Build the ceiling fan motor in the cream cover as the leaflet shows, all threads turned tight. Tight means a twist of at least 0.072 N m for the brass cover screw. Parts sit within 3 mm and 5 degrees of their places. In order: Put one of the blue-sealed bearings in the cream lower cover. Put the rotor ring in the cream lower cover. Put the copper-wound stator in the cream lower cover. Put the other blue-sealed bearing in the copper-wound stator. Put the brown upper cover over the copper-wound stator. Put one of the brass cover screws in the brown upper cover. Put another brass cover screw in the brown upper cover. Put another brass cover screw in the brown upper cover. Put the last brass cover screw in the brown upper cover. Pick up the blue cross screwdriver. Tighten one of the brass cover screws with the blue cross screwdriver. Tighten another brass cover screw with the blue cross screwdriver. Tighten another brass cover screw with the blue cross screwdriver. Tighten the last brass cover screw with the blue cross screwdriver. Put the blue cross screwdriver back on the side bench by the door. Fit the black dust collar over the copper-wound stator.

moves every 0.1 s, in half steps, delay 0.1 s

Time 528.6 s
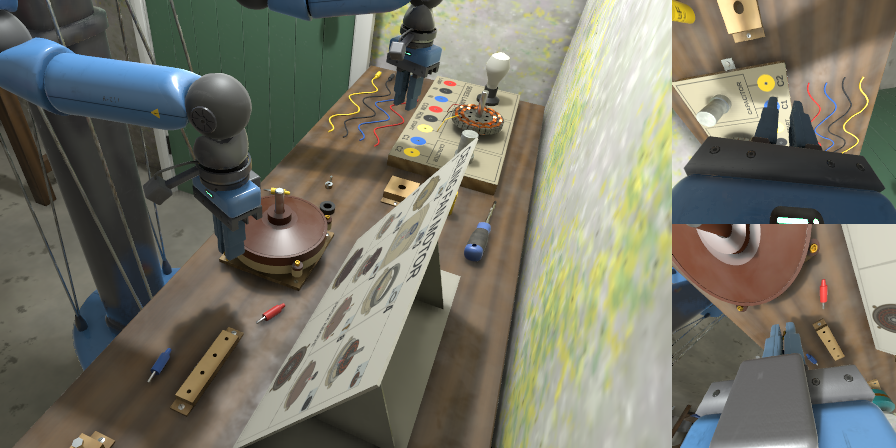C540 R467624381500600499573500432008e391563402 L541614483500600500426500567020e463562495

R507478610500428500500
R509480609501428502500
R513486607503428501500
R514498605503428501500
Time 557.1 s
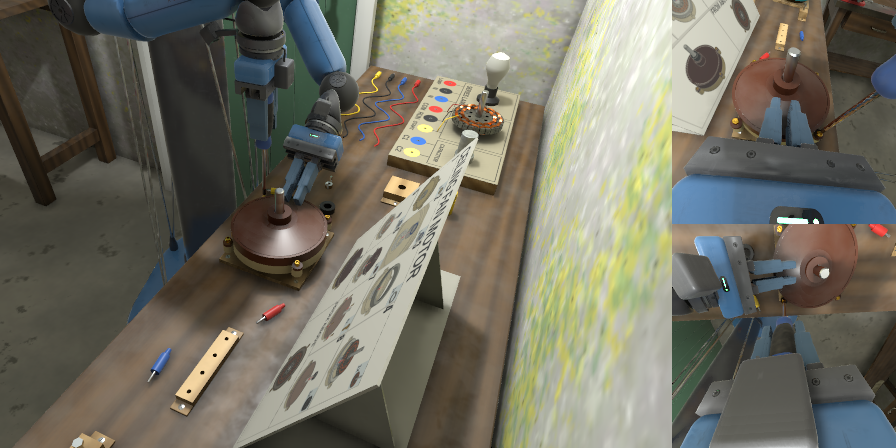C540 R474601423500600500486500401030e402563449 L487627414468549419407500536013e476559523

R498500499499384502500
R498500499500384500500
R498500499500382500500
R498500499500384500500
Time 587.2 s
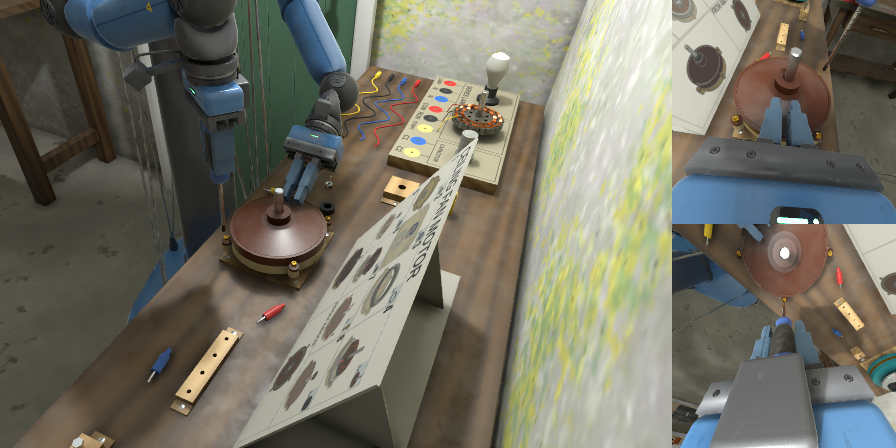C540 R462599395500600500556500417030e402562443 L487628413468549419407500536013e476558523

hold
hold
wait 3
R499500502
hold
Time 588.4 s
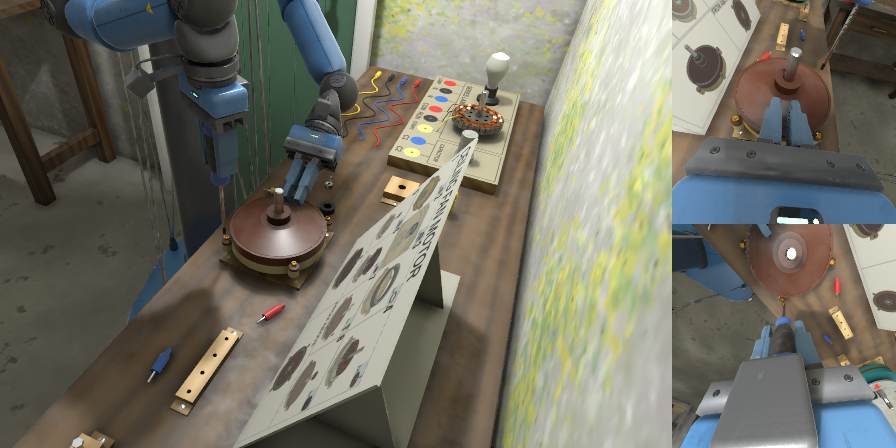C540 R462599395500600500564500423030e402562443 L487628413468549419407500536013e476558523

R501514503
R500512500
R500508500500508500500
R499506497500548500500
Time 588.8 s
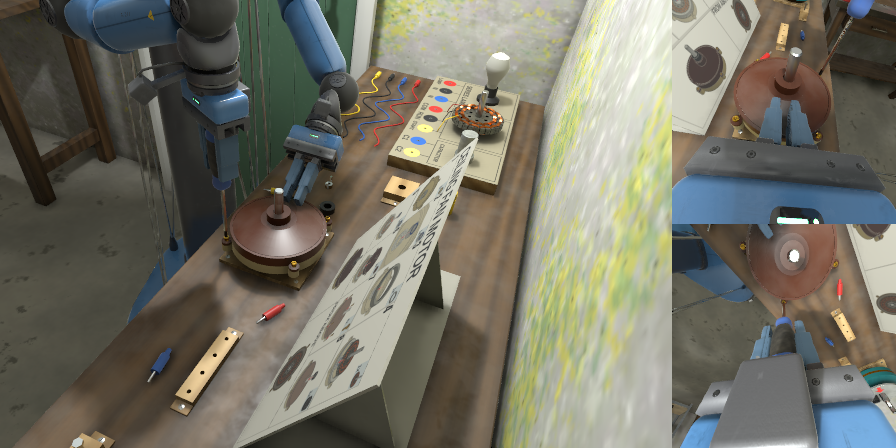C540 R462602396500600500564500424030e402563444 L487628413468549419407500536013e476558523

R499506497500582500500
R499504497500562500500
R499504497500524500500
hold
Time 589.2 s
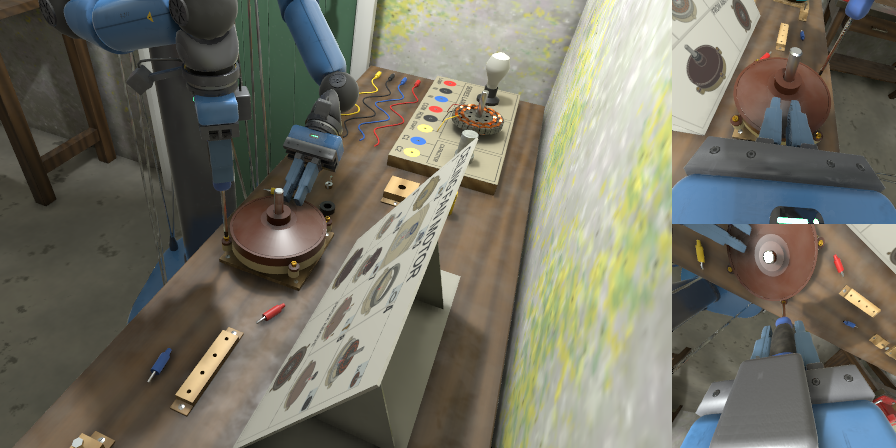C540 R462602395500600500528500404030e402563444 L487628413469549419407500536013e476558523

L497508501
R500504500499508502500
R501504498499544502500
R499504497500584500500
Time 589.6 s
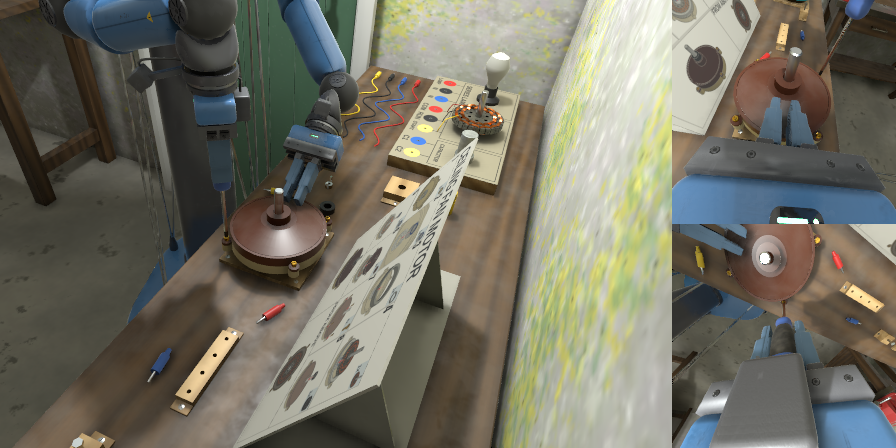C540 R462602395500600500524500403030e402563444 L487628413468549419407500536013e476559523

R499504496500604500500
R499504497500608500500
R499504497500608500500
R499504497500606500500
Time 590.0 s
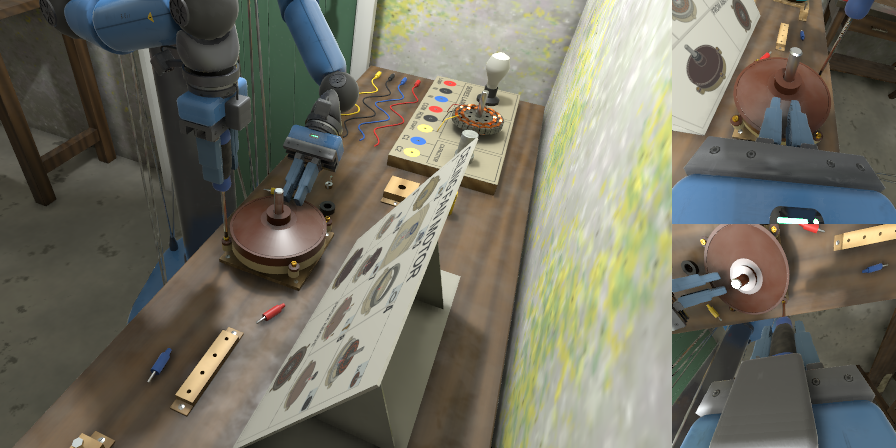C540 R462602395500600500455500411030e402563444 L487628413468549419407500536013e476559523

R499504497500606500500
R497504497500608500500
R496504499501608498500
R498504499501608498500
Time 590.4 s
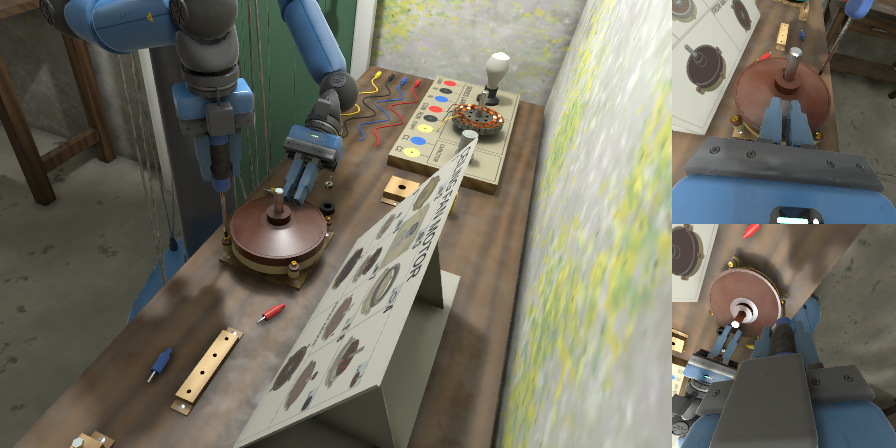C540 R462602395500600500404500471030e402563444 L487628413468549419407500536013e476559523

R498504499500608500500
R498504499500608500500
R498504499500608500500
R500504500500606500500
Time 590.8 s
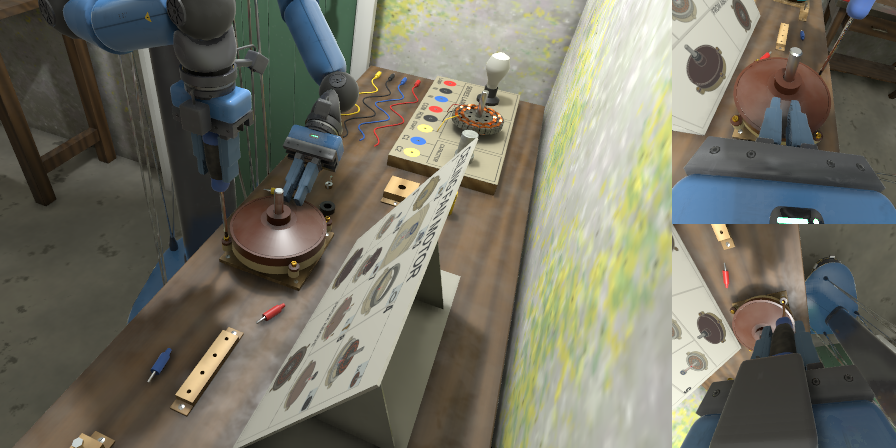C540 R461602395500600500414500550030e401563444 L487628413468549419407500536013e476559523

R500504500500606500500
R500504500500608500500
R499504502499608497500
R499502502498600499500
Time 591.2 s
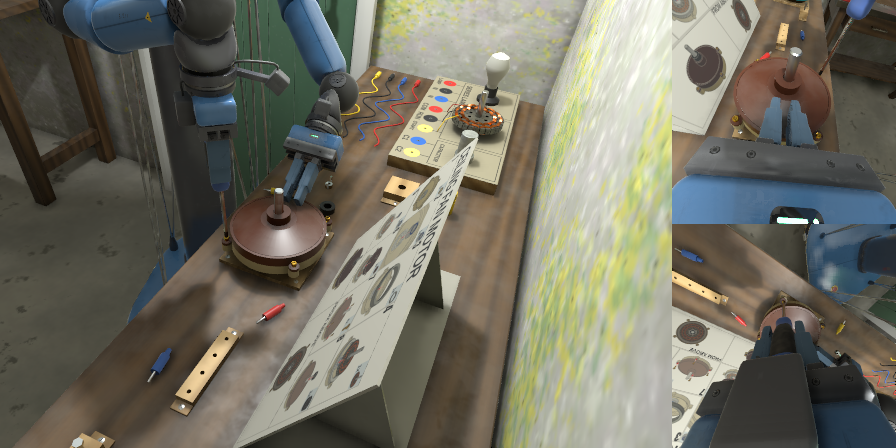C540 R461602395499600500477499597030e401563444 L487628413468549419407500536013e476559523

R500496500500562500500
R501488498500514500500
R501488496500454500500
R501496496500406500500
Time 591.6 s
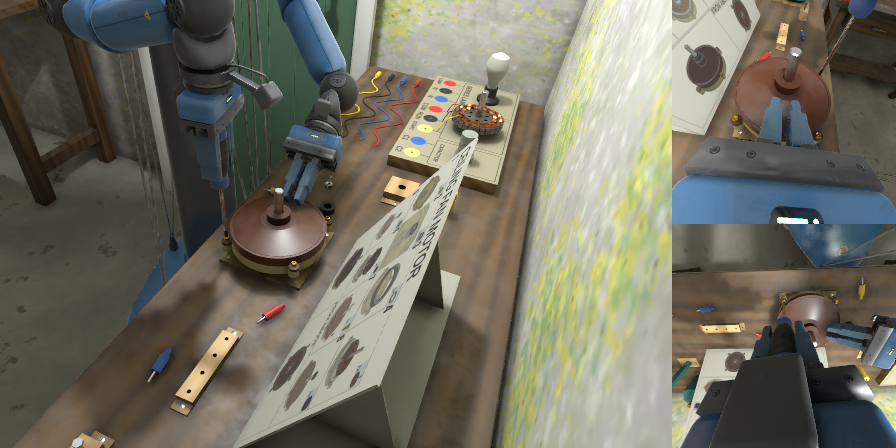C540 R461601395500600500522500598030e401563444 L487628413468549419407500536013e476559523

R499500497500388500500
R499500497500384500500
R501500496500384500500
R503500497500384500500
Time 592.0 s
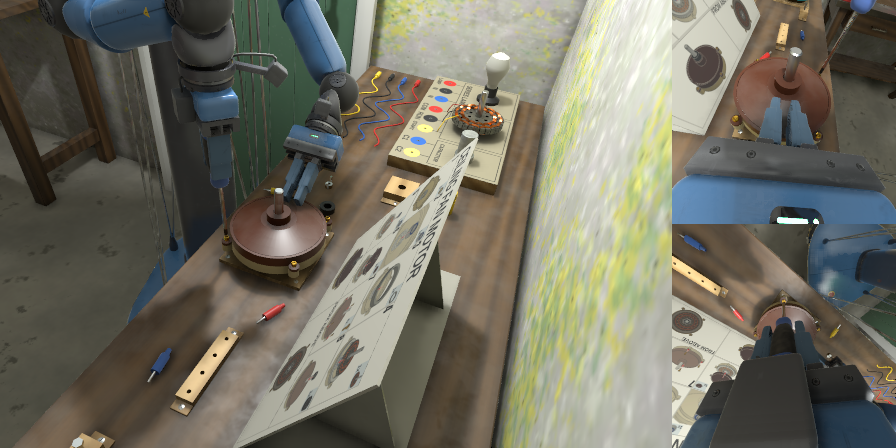C540 R461601395500600500446500584030e401563444 L487628413468549419407500536013e476558523

R503498499500384500500
R503498499500384500500
R503500499500384500500
R503500499499384502500
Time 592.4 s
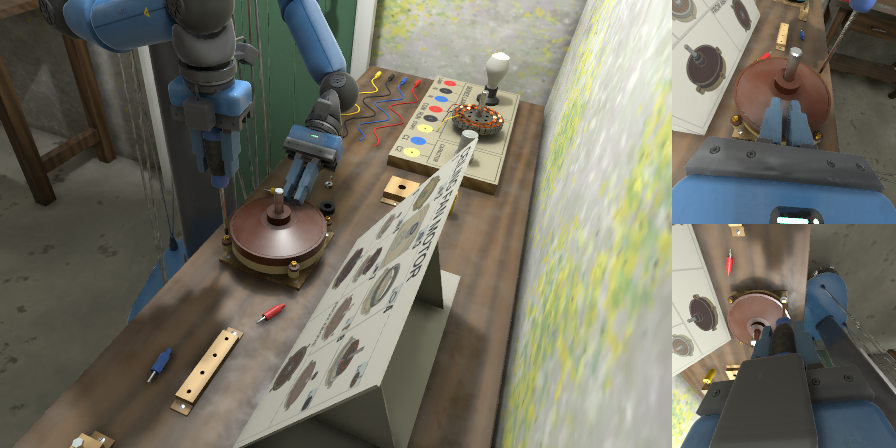C540 R461601395500600500401500512030e402563444 L487628413468549419407500536013e476558523

R503500499499384502500
R503500499500384500500
R502500501500384500500
R502500501500382500500
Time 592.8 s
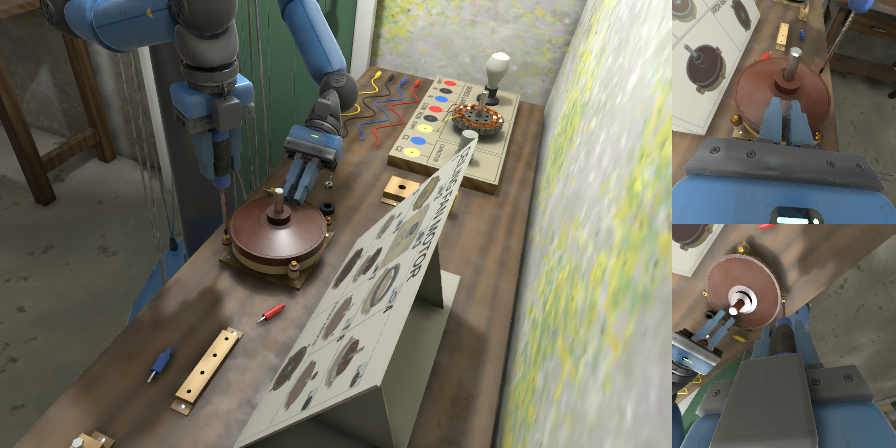C540 R462601395500600500428500431030e402563443 L487628413468549419407500536013e476558523

R499500502500382500500
R499500502500384500500
R499500502499384502500
R500500500499384502500
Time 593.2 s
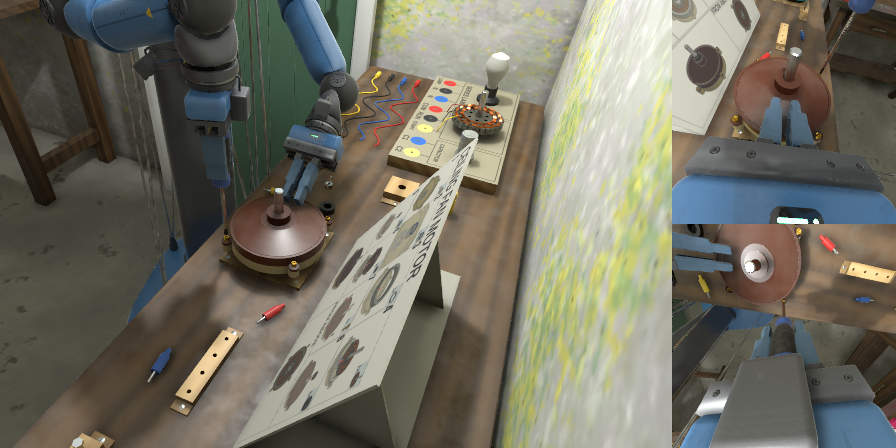C540 R462601395500600500508500400030e402563444 L487628413468549419407500536013e476558523

R500500500500384500500
R499500502500384500500
R497498501500384500500
R498498499500390500500
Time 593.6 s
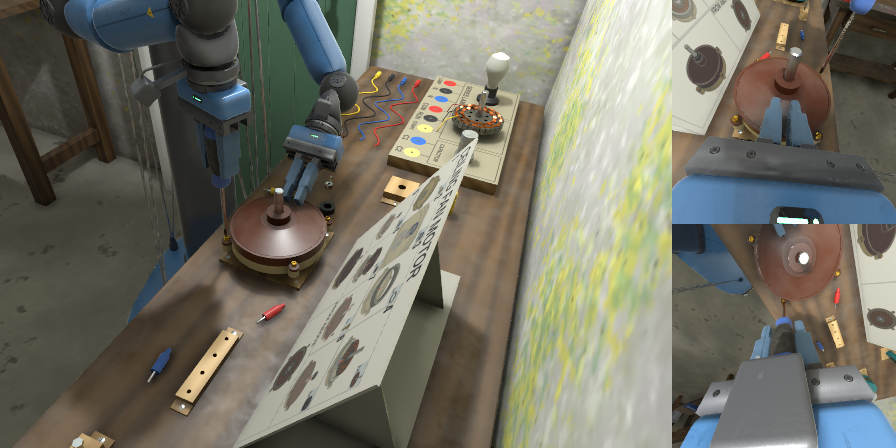C540 R462601396500600500582500443030e402563444 L487628413468549419407500536013e476558523

R500500500500432500500
R500500500500476500500
hold
R501500498
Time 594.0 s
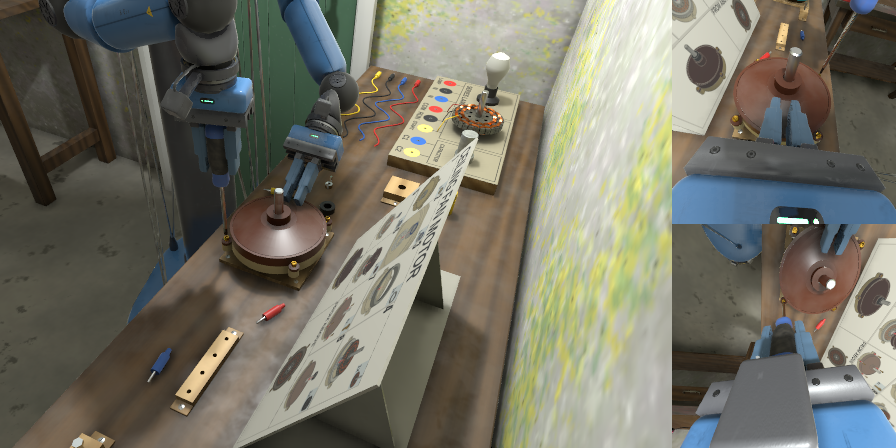C540 R462601396500600500600500493030e401563444 L487628413468549419407500536013e476558523

R501502498
R503508499
R503514499500508500500
R501510498500550500500
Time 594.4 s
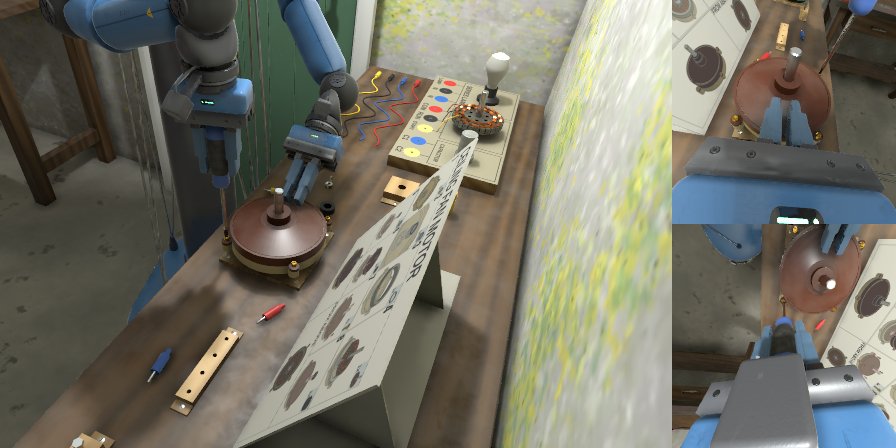C540 R462601396500600500600500493030e401563444 L487628413468549419407500536013e476558523

R501504498500594500500
R501504498500612500500
R501504496500616500500
R501504496500618500500
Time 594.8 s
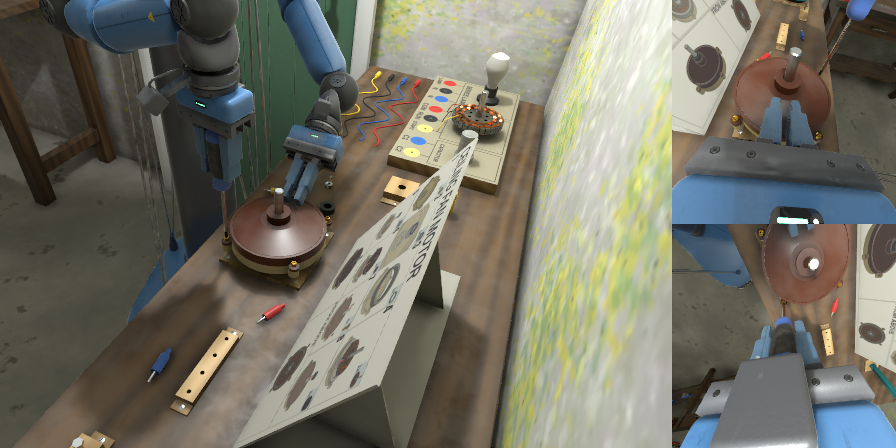C540 R462602396500600500579500439030e402563444 L487628413468549419407500536013e476558523

R501504496500618500500
R499504497500618500500
R499504497500618500500
R499504497500618500500
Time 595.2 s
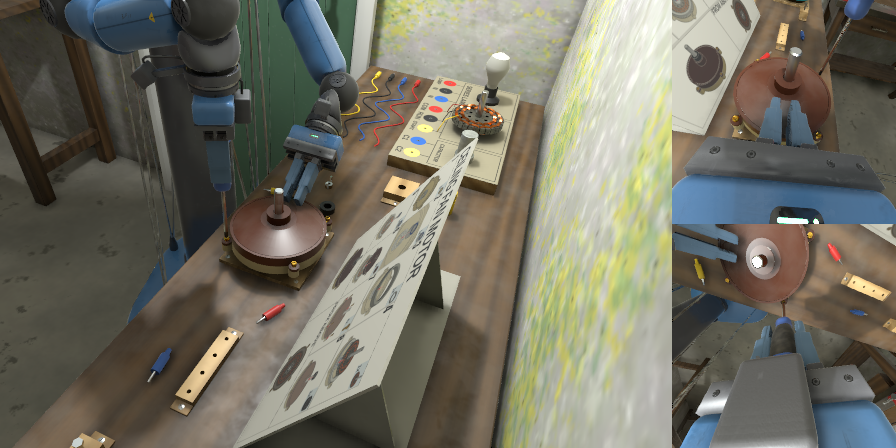C540 R462602395500600500502500400030e402563444 L487628413468549419407500536013e476559523

R499504497500616500500
R499504497501616498500
R497504497501618498500
R499504497501618498500
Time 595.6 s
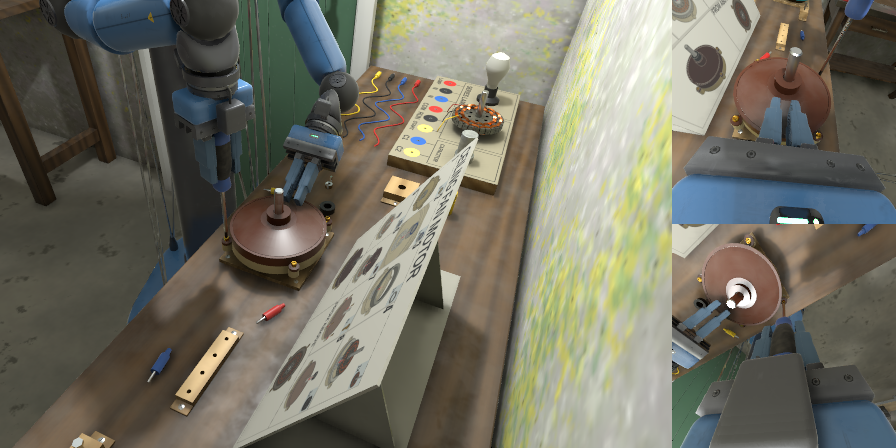C540 R462602395500600500424500435030e402563444 L487628413468549419407500536013e476559523

R498504499500618500500
R498504499500618500500
R498504499501618498500
R498504499501618498500
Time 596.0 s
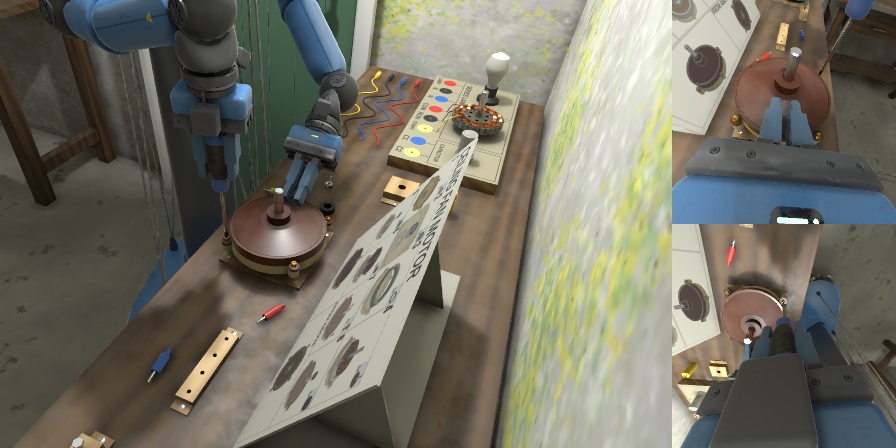C540 R461602395500600500402500518030e402563444 L487628413468549419407500536013e476559523

R498504499500618500500
R500504500500616500500
R499504502500616500500
R499504502498618499500
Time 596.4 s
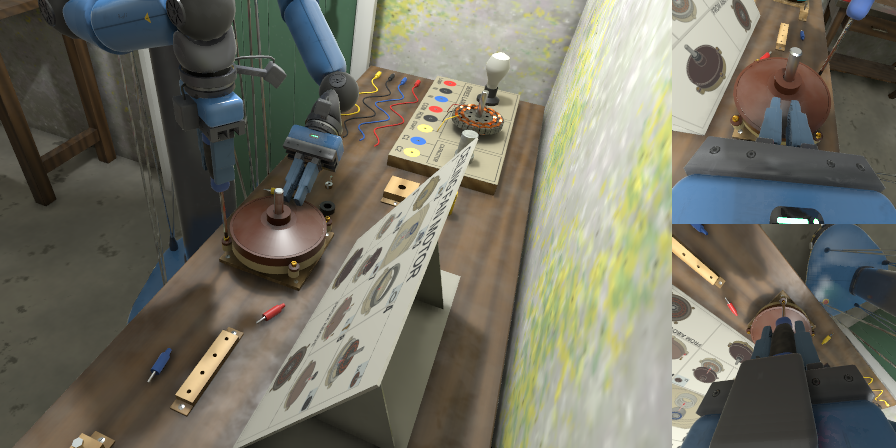C540 R461602395500600500452499588030e401563444 L487628413468549419407500536013e476559523

R500502500498610499500
R500496500500568500500
R501488498500516500500
R501488498500454500500
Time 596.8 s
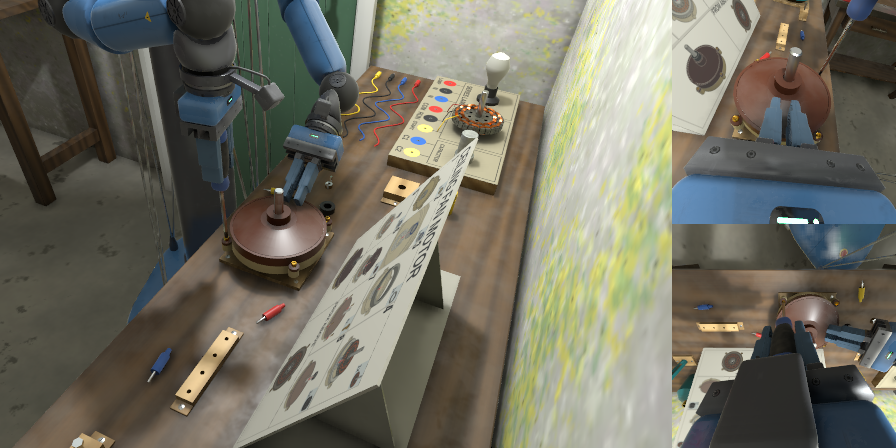C540 R461602396500600500523500597030e401563444 L487628413468549419407500536013e476559523

R499496497500408500500
R499500496500388500500
R501500496500384500500
R501500496500384500500
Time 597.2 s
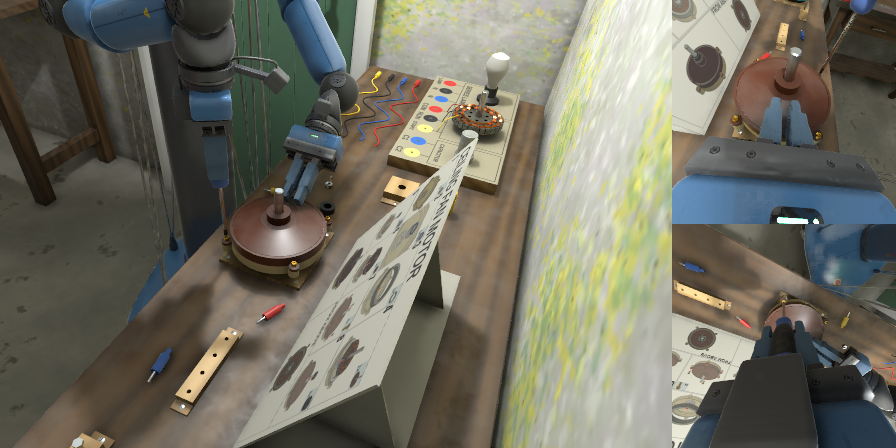C540 R461601395500600500467500594030e401563444 L487628413468549419407500536013e476558523

R501500498500384500500
R501500498500384500500
R503500499500384500500
R503500499500384500500
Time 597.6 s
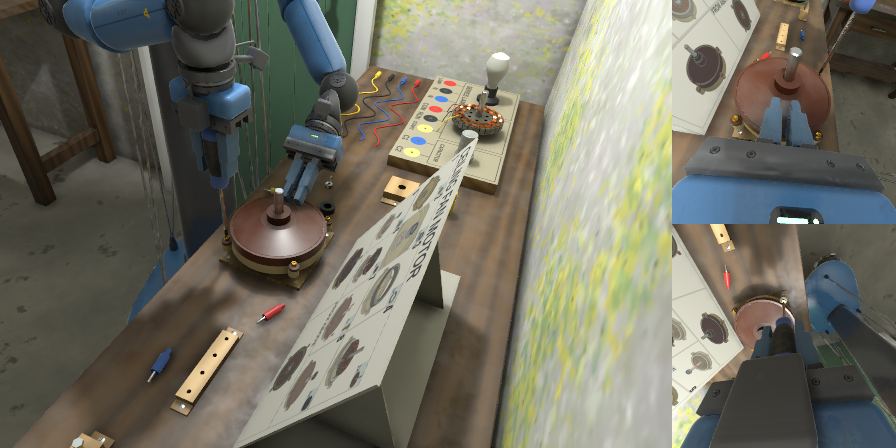C540 R461601395500600500406500534030e401563444 L487628413468549419407500536013e476558523

R503498499500384500500
R503498499499384502500
R503500499499382502500
R502500501500382500500
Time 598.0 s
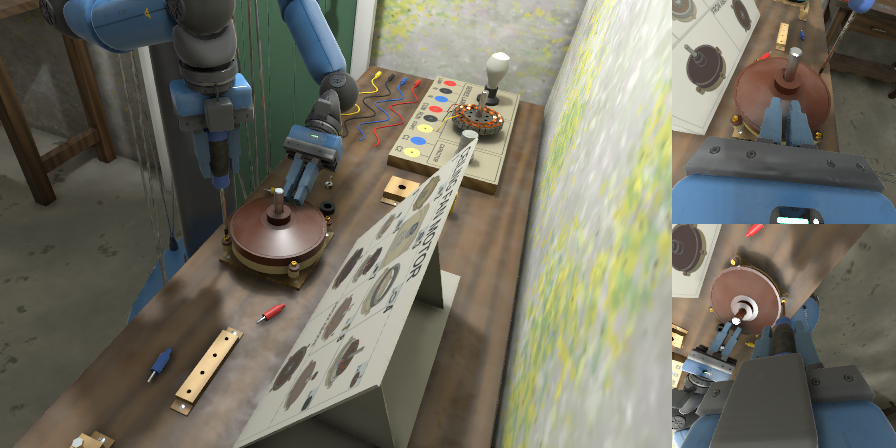C540 R462601395500600500414500449030e402563443 L487628413468549419407500536013e476558523

R502500501500384500500
R502500501500384500500
R502500501500384500500
R499500502500384500500
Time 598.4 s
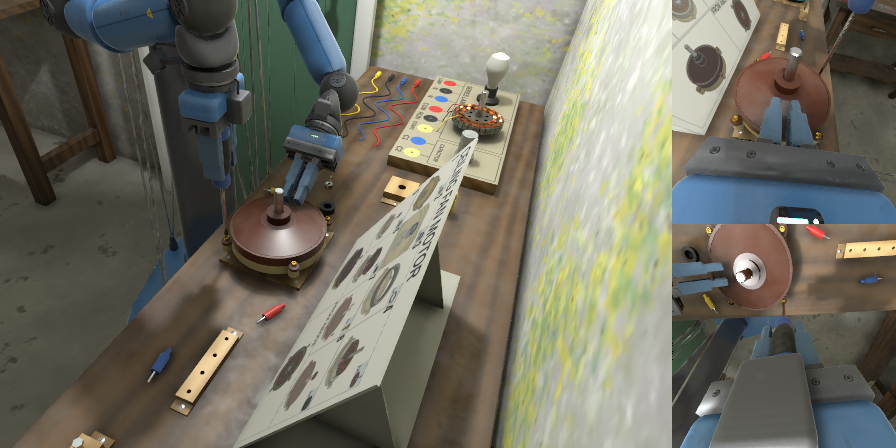C540 R462601395500600500486500401030e402563443 L487628413468549419407500536013e476558523

R499500502500384500500
R499500502500384500500
R499500502500382500500
R498500499500382500500
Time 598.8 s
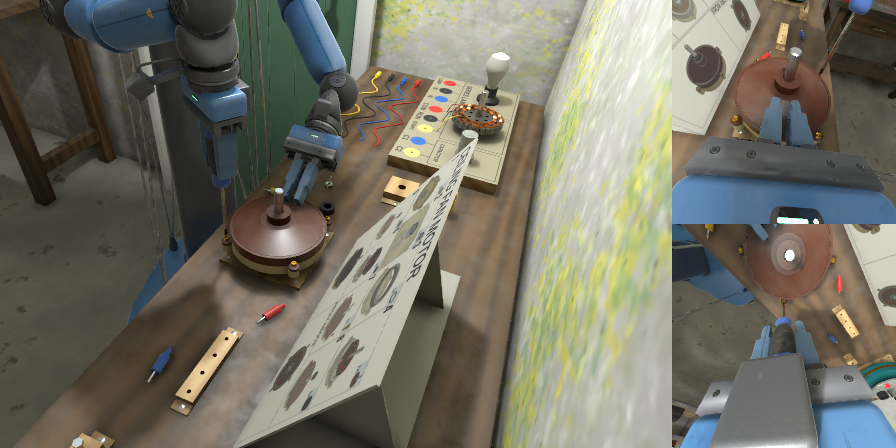C540 R462601396500600500568500427030e402563444 L487628413468549419407500536013e476558523

R498500499498392499500
R498500499498434499500
R500498500500476500500
hold
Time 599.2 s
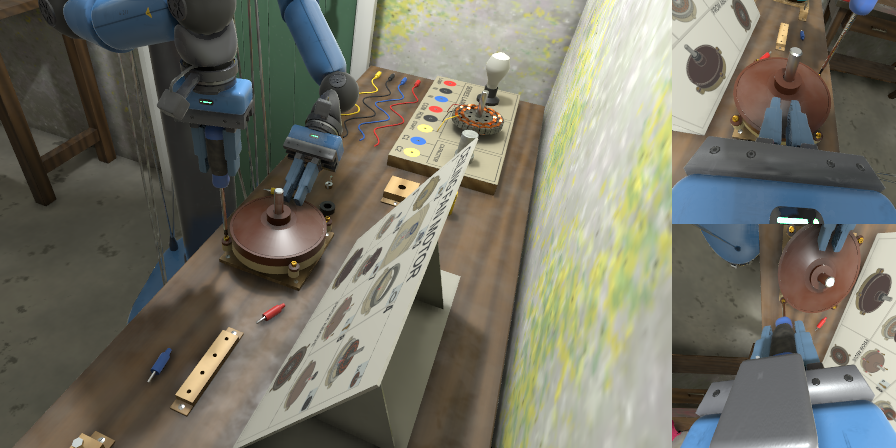C540 R461601396500600500600500491030e401563444 L487628413468549419407500536013e476558523

hold
R501508498
R501516498500508500500
R501512498500550500500
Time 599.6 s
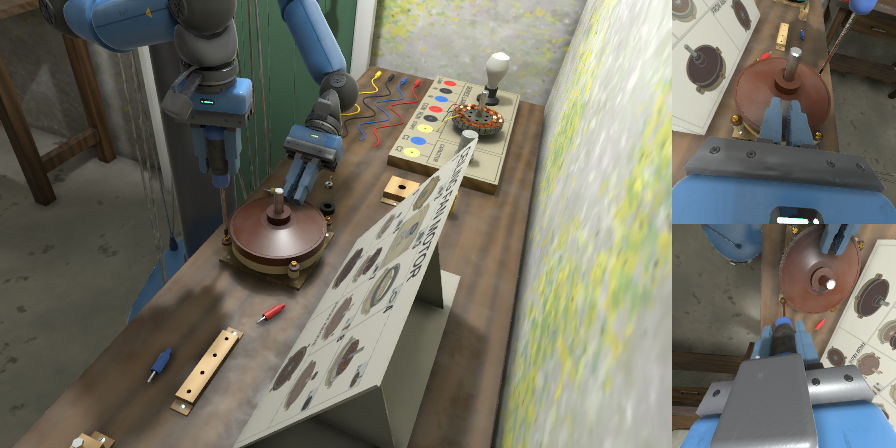C540 R462601396500600500600500493030e401563444 L487628413468549419407500536013e476558523

R501504498500594500500
R501504498500612500500
R501504496500616500500
R501504496502618501500
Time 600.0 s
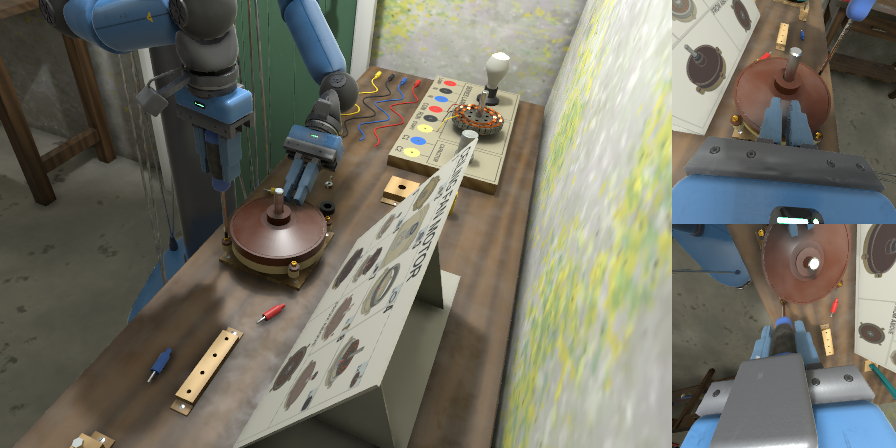C540 R462602396500600500579500439030e401563444 L487628413468549419407500536013e476558523

R501504496500618500500
R501504498500618500500
R499504497500618500500
R499504497500618500500
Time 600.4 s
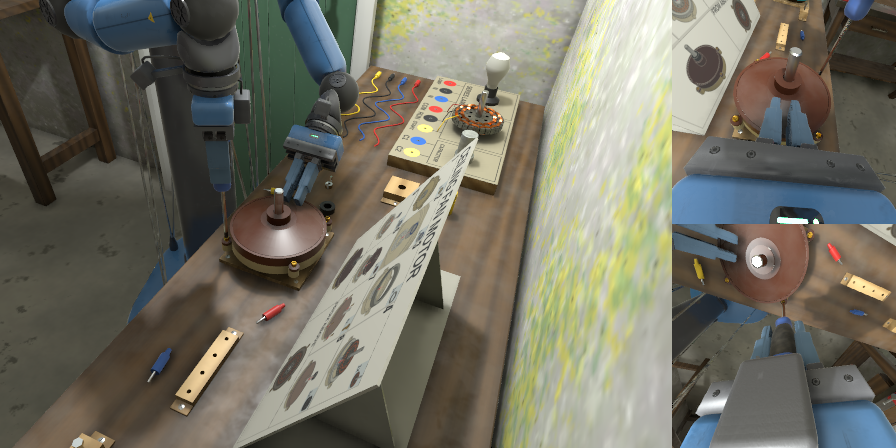C540 R462602395500600500502500400030e402563444 L487628413468549419407500536013e476558523

R499504497501618498500
R499504497501616498500
R499504497500618500500
R499504497500618500500
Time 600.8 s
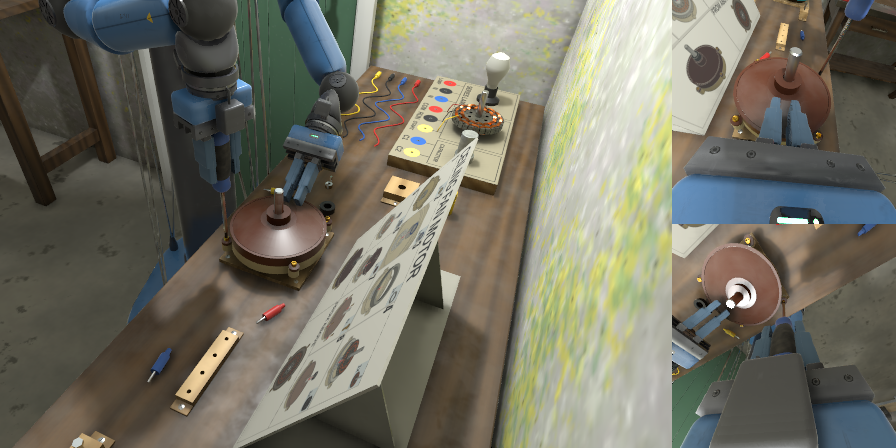C540 R462603395500600500424500435030e402563444 L487628413468549419407500536013e476559523

R498504499501618498500
R498504499501618498500
R498504499501618498500
R498504499500618500500
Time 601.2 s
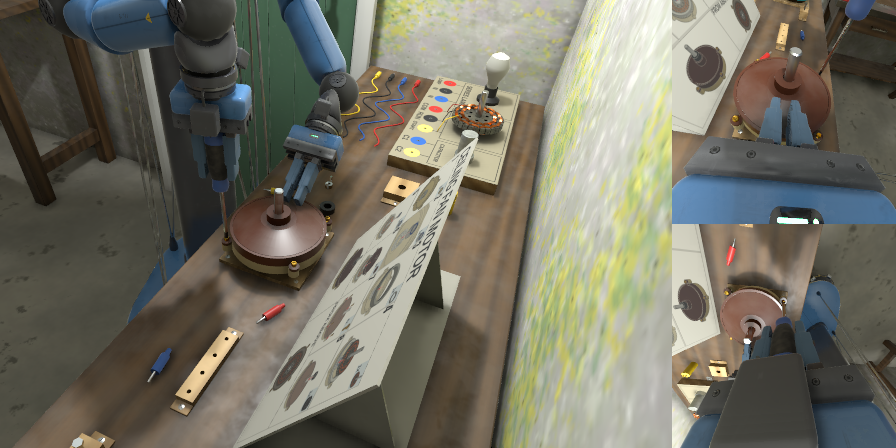C540 R461603395500600500402500518030e401563444 L487628413468549419407500536013e476559523

R500504500500618500500
R500504500500618500500
R500504500500618500500
R500504500498618499500
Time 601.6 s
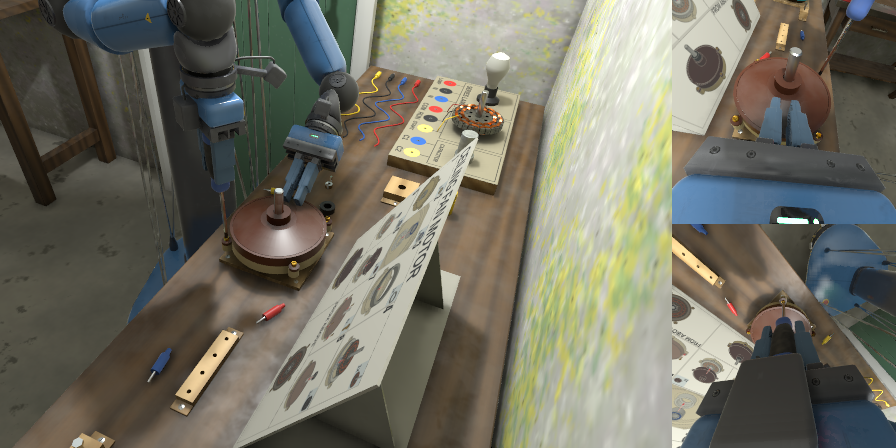C540 R461603395500600500452499588030e401563444 L487628413468549419407500536013e476559523

R499502502498610499500
R500496500498568499500
R501488498500516500500
R499488496500454500500
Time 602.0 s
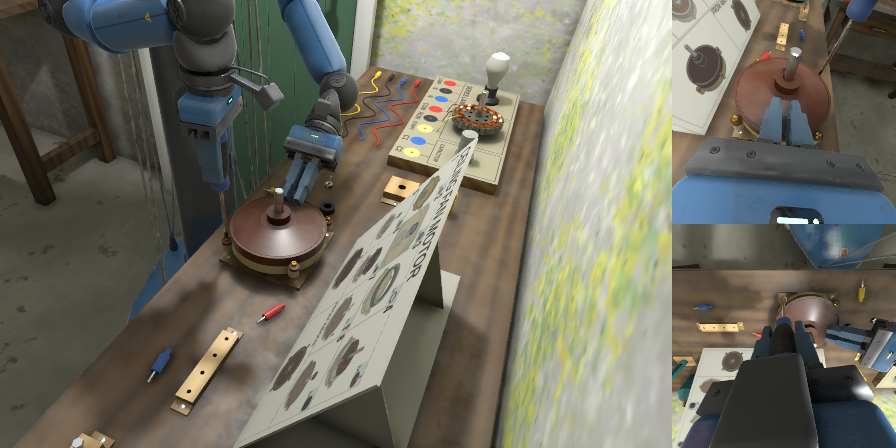C540 R461602396500600500523500597030e401563444 L487628413468549419407500536013e476559523

R499496497500406500500
R501500498500388500500
R501500496500384500500
R501498496500384500500
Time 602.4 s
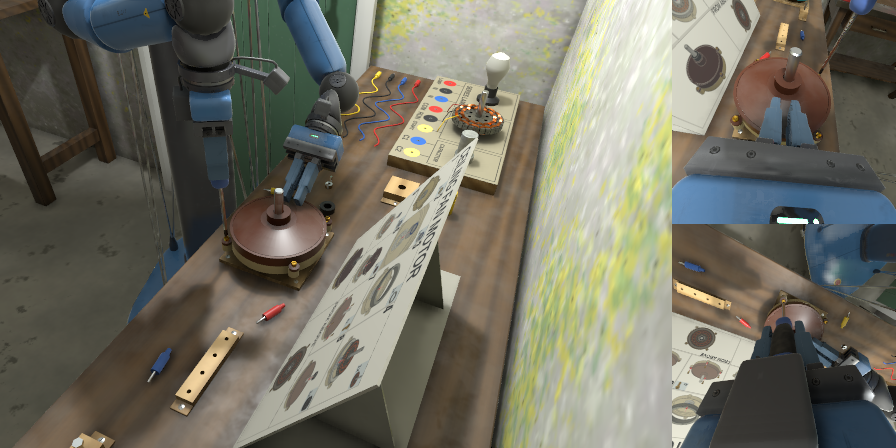C540 R461601395500600500466500594030e401563444 L487628413468549419407500536013e476558523

R501500498500384500500
R501500498500384500500
R501500498499384502500
R503500499499384502500
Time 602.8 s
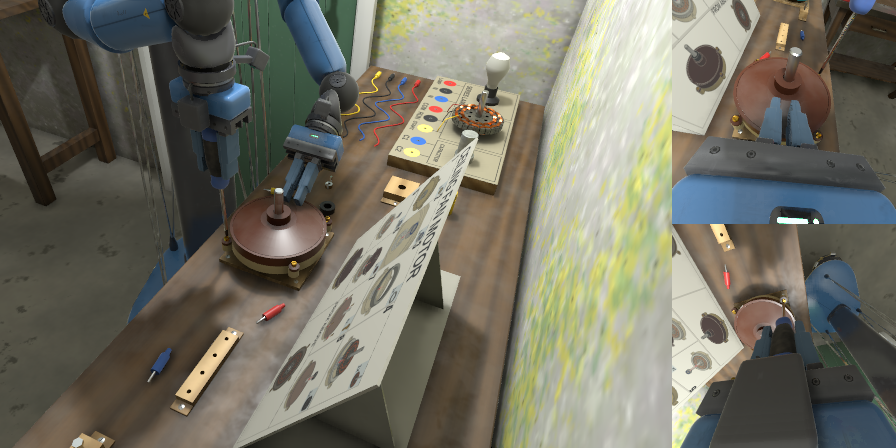C540 R461601395500600500406500534030e401563444 L487628413468549419407500536013e476558523

R503500499500384500500
R503500499500384500500
R503500499500384500500
R503500499500382500500
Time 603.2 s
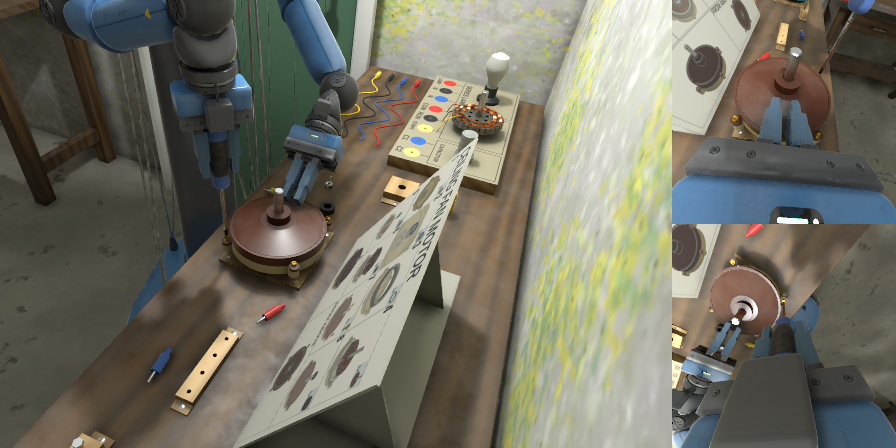C540 R462601395500600500414500449030e402563444 L487628413468549419407500536013e476558523

R502500501500382500500
R501498503499384502500
R501498503499384502500
R500500500500384500500
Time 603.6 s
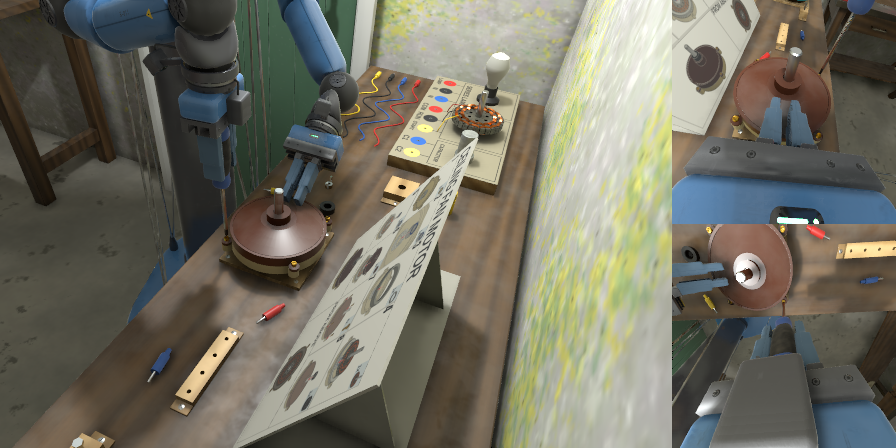C540 R462601395500600500486500401030e402563444 L487628413468549419407500536013e476558523

R500500500500384500500
R500500500500382500500
R499500502500382500500
R499500502500384500500
